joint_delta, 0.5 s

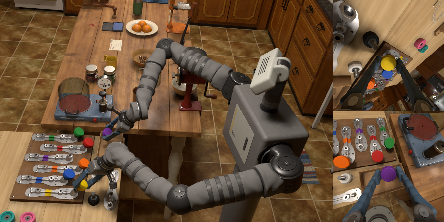R joints 104 49 -124 115 77 -90 -63, 583 -333 64, 49 -36 -79, -30 -92 23, 46. L joints 77 4 -90 66 -152 74 157, 717 -76 27, 56 -12 -82, 80 31 51, 46. Camera 712 994 1346, -22 -73 -65, -97 21 9

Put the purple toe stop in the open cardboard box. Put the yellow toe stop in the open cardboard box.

R489518486543501439719491 L501500500500500501500491
